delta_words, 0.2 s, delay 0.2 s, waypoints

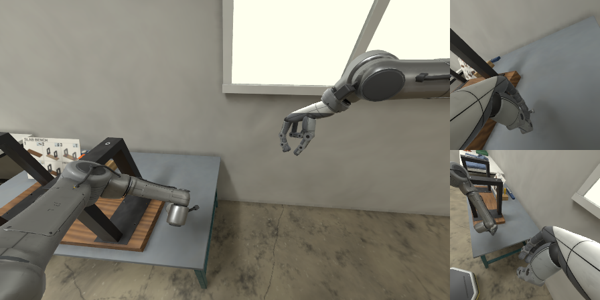R 203 274 361, -9 95 -29, -59 18 79, 16, tips 16 35 134, 25 67 135, 7 68 135, -11 43 71. L -252 789 434, -1 100 6, 63 5 -78, 0, tips 18 -43 122, 19 -57 124, 7 -48 71, -11 -45 63. Base. Head -2 37. Camera 1490, 0 61 79, 100 0 0

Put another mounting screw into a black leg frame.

R left 59 down 64 away 7 tipnear 12 cw 12 tipleft 3 open 3t500498500i500501500m500500501r500500501 L left 3 up 12 near 6 tipnear 1 cw 5 tipright 3 open 1t500496499i500503499m500500500r500500500 B500500500
